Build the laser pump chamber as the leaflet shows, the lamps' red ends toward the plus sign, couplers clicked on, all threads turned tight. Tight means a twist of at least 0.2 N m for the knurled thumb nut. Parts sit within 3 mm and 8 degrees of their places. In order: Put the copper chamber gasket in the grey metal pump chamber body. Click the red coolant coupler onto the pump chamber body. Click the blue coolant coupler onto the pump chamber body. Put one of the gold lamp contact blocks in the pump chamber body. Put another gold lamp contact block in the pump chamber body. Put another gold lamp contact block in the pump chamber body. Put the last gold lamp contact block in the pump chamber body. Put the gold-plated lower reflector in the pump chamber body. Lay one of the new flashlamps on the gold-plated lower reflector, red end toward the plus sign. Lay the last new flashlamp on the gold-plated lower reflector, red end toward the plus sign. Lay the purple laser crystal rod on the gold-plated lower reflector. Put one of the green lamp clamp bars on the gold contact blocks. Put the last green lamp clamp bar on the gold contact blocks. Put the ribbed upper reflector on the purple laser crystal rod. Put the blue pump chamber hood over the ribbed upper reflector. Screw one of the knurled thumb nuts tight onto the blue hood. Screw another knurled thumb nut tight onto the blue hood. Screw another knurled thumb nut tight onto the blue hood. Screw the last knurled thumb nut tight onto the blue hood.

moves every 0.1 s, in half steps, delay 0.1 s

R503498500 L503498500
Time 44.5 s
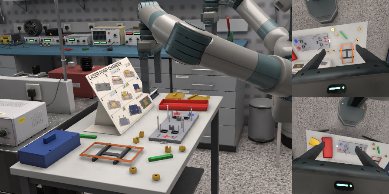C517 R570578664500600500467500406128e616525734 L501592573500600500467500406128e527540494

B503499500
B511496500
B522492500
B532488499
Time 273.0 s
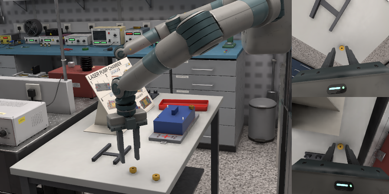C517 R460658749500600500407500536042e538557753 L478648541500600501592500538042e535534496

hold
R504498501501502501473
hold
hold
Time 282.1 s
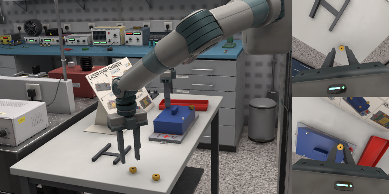C517 R517639659500600500522500598024e550592734 L478648541500600501592500538042e535533497

R501500501501656501500e539556457
R501500501501648501500e526536470
R501500501500608500500
R501500501500562500500
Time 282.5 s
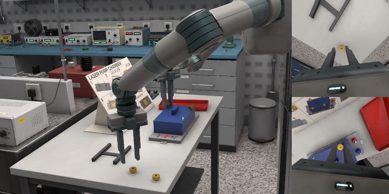C517 R517639659500600500587500549024e556602728 L478648540500600501592500538042e535533497

hold
hold
hold
hold
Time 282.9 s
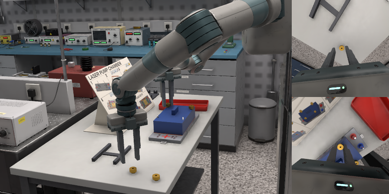C517 R517639659500600500594500533024e557603727 L478648541500600501592500538042e535533497

R501502499501454501510e452438542
R503502500500408500508e432408560
R503502503501368499500
R504500504500352497500
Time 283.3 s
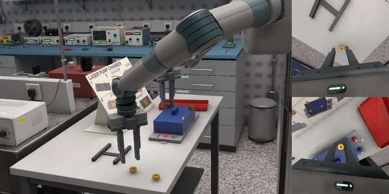C517 R517639658499600500582500558034e553597731 L478648541500600501592500538042e535533497

R503498503500344497500
R503498503499342499500
R503498503499342499500
R503498503499342499500
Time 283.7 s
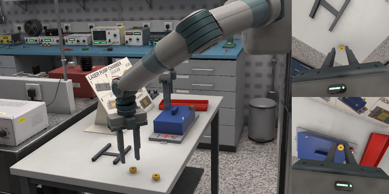C517 R517640658500600501511499599032e544584737 L478648540500600501592500538042e535533497

R503498503499342499500
R503498503499342499500
R503498503499342499500
R503498503499342499500
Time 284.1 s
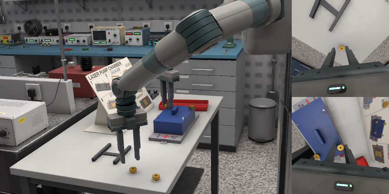C517 R517640658500600501431499572032e539575740 L478648541500600501592500538042e535533497

R503498500499342499500
R503498500499342499500
R501498501500342500500
R501498501500342500500
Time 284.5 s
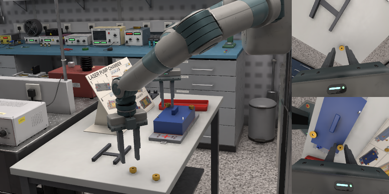C517 R517640658500600500400500493032e535566741 L478648541500600501592500538042e535533497

R503498503500342500500
R503498503500342497500
R503498503500342497500e477444492
R501498501501340499500
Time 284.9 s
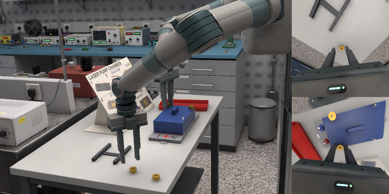C517 R517640658500600500441500419032e532558741 L478648541500600501592500538042e535533497

R501498501500340500500
R501498501500342500500
R503498503499342499500
R503498503499352499500
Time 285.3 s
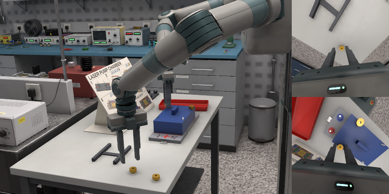C517 R517640658500600501524501403032e528549739 L478648540500600501592500538042e535533497

R503498503500430500500e497494497
R501498501500526500485
R503498500500604500500
R503498500500642500500
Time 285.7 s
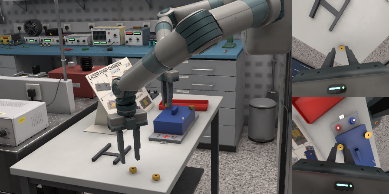C517 R517640658500600500553500415024e527546739 L478648541500600501592500538042e535533497

R503500500500656500500
R503500500500662500493
R503500500501664501504
R503500500501664501500
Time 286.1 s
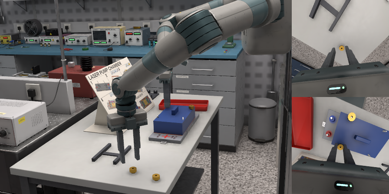C517 R517640659500600500472501404023e530554740 L478648541500600501592500538042e535533497

R503500500500662503500
R503500500500662503500
R503500500499662501500
R501500499499664501500
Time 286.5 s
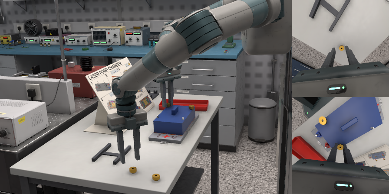C517 R517640659500600501408501462023e533562741 L478648541500600501592500538042e535533497

R501500499500664503500
R501500499500664503500
R501500499500664503500
R501500499500664503500
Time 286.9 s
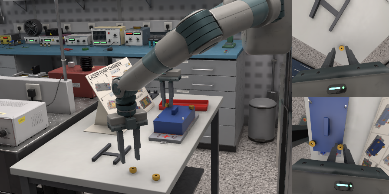C517 R517640659501600501412500548023e538571741 L478648541500600501592500538042e535533496

R501500499500664503500
R501500499500664503500
R501500499501664501500
R501500499501662501500
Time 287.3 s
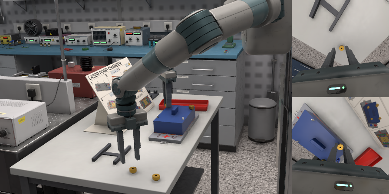C517 R518640659501600500483500599023e543581739 L478648541500600501592500538042e535533497

R501500499501662501500
R501500499501664501500
R501500499501664501500
R503500500501658501500
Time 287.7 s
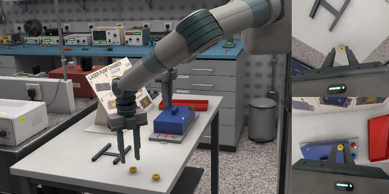C517 R517640659500600500566500575023e549592735 L478648541500600501592500538042e535533497

R503500500501618501500
R503500500500570500500
hold
R503500500500512500500
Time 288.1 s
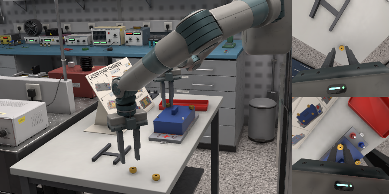C517 R517640658500600500597500524023e555600729 L478648540500600501592500538042e535533497

hold
hold
hold
R501498499499452501510e471458528
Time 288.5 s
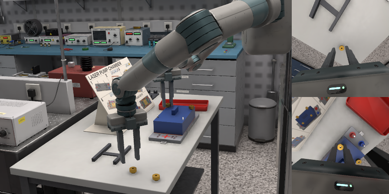C517 R517640659500600500598500521023e555601729 L478648541500600501592500538042e535533497

R501496499499404501500
R501496499499364501500
R502496504500348500500
R502498504499342499500
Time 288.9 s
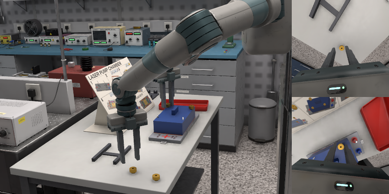C517 R517640658500600500576500565033e550593733 L478648540500600501592500538042e535533497

R502498504499340499500
R503498503499340499500
R503498503499338499500
R503498503500338500500
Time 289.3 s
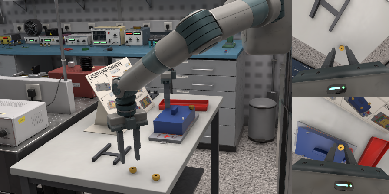C517 R517640658500600500498500600033e544583738 L478648541500600501592500538042e535533497

R503498503500338500500
R501498501499338499500
R501498501499338499500
R501498501499338499500
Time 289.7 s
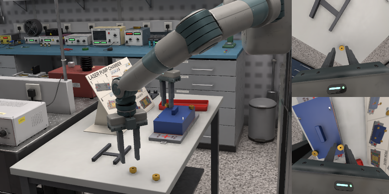C517 R517640658500600500421499561033e539573740 L478648541500600501592500538042e535533497

R503496503500338500500
R503496503500338500500
R503498500500338500500
R503498500499338499500
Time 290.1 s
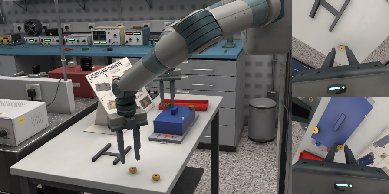C517 R517639658499600500403500477033e534564741 L478648541500600501592500538042e535533497

R501498501499338499500e476442494
R503498503501338499500
R502498504500338500500
R503498503500338500500
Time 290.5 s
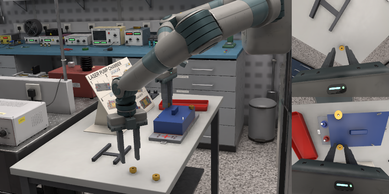C517 R517640658500600500457500410033e531555741 L478648541500600501592500538042e535533497

R501498501500338500500
R503498500500338500500
R501498501500348500500
R503498503500428500500e497496494
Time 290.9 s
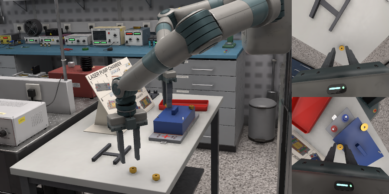C517 R517640658500600500543500410033e528547739 L478648541500600501592500538042e535533497

R503498503500524500485
R503498503500604500500
R503498503500642500500
R504500501500656500500
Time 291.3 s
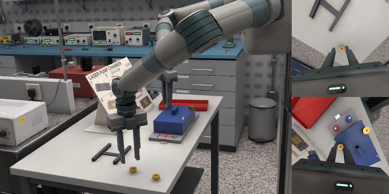C517 R517639658500600500536500407025e528548739 L478648541500600501592500538042e535533497

R506500500500660500500
R504500498500662500492
R504500498500664500500
R504500498499664501500
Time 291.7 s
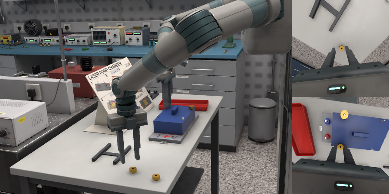C517 R517639659500600500451500413024e531556741 L478648541500600501592500538042e535533497

R504500498499664501500
R503500497499662501500
R503500497499662501500
R503500497499662501500
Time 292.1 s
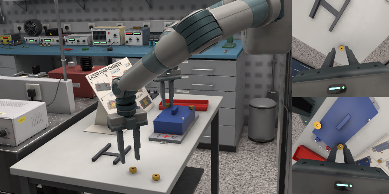C517 R517639659500600501401500483024e535565741 L478648541500600501592500538042e535533497

R501500496499664501500
R501500496499664501500
R501500496499664501500
R500500497500664503500
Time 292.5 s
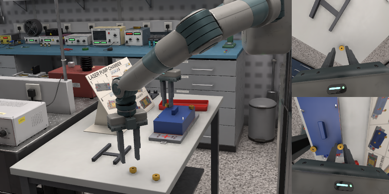C517 R518640659501600500425500567024e539574740 L478648541500600501592500538042e535533497

R500500497500664503500
R500500497500662503500
R499500499500662503500
R499500499500664503500
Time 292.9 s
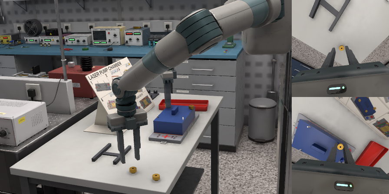C517 R518640659501600500505500600024e545584738 L478648541500600501592500538042e535533497

R499500499500664503500
R499500499501664501500
R500500500501658501500
R500500500500618500500
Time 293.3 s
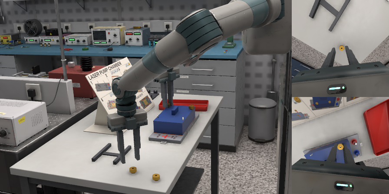C517 R518640658500600500581500559024e551595733 L478648540500600501592500538042e535533497

R501500501500570500500
R501500501
hold
hold
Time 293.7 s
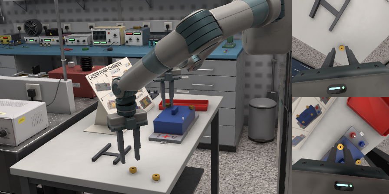C517 R517640658500600500598500522024e555601729 L478648540500600501592500538042e535533497

hold
R501498501500452500510
R500498503500402500508
R500498503500362500500
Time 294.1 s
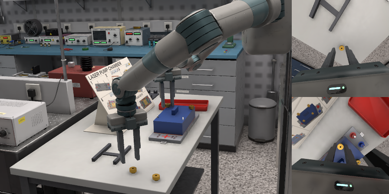C517 R517640658500600500595500532034e555600729 L478648541500600501592500538042e535533497

R500496503500346500500
R503498503499340499500
R504496501499338499500
R504498501499338499500
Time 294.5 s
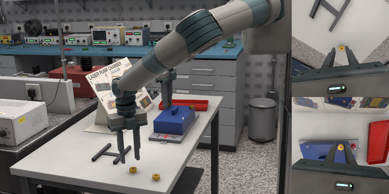C517 R517640658500600501539500592032e548590735 L478648541500600501592500538042e535533497

R503498503499338499500
R503498503499338499500
R503498503499338499500
R503498503499338499500
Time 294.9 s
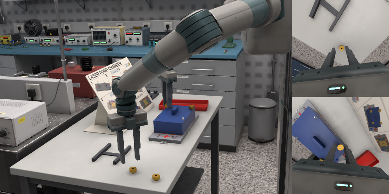C517 R517640658500600501453499588032e542580739 L478648541500600501592500538042e535533497

R501498501499338499500
R501498501499338499500
R501498501500338500500
R503498503500338500500
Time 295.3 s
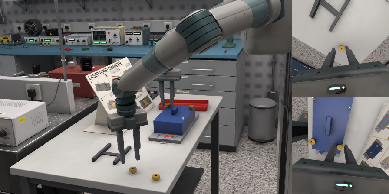C517 R517640658500600500402500519032e537570741 L478648541500600501592500538042e535533497

R503498503500338500500
R504498501499338499500
R501498501499338499500
R501498501499338499500
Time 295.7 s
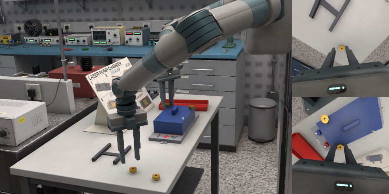C517 R517640658500600500424500435032e533561741 L478648541500600501592500538042e535533497

R501498501500338500500
R501498501500338500500
R503498503500338500500
R503498503500338500500e478446485
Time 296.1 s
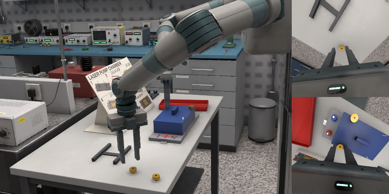C517 R517640658500600500503500400032e530553740 L478648541500600501592500538042e535533497

R503498503500354500500
R501496501500436500500
R503498500500532500485
R504498501500608500500
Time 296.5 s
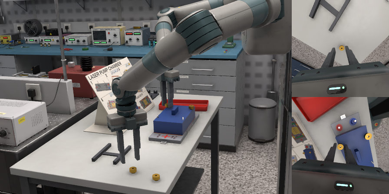C517 R517639658500600500562500421031e527546739 L478648540500600501592500538042e535533497

R504500501500644500500
R504500501500658500500
R504500501500662500493
R503500500500664500504
